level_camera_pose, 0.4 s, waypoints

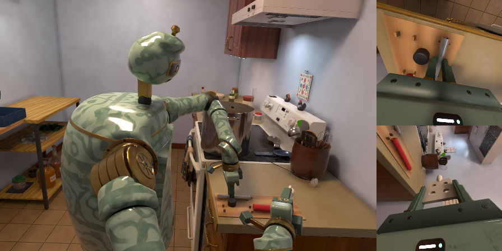R 304 408 611, 48 1 88, -16 -98 9, 63. L 210 576 902, 13 99 0, -2 1 100, 15. Base. Camera 597, 2 30 95, 100 -6 0
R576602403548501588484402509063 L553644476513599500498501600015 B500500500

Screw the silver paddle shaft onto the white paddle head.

R576602403548500588484402509053 L567618466519598492464515592000
